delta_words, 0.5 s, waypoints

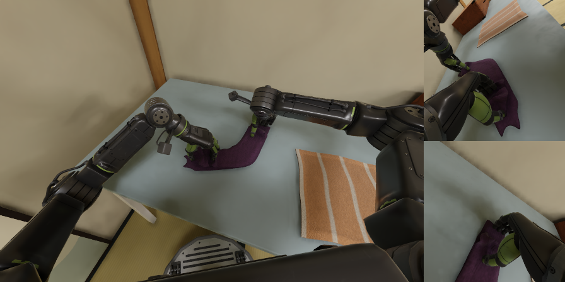R 187 441 454, 0 100 0, 53 0 85, 68, tips 15 3 124, 21 87 126, 4 86 126, -13 85 123, -29 90 109. L -32 442 307, 0 100 0, -100 0 -9, 52, tips 15 -12 124, 21 -80 125, 4 -78 125, -13 -81 122, -28 -81 110. Base. Head -8 49. Camera 465, 0 76 65, 100 0 0

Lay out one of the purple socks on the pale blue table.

R right 21 up 51 away 17 tipaway 0 open 3t500500500i500504499m500504499r500505499l501503499 L left 8 near 4 open 2t500500500i501499501m500497500r500499500l500498499 B500500500
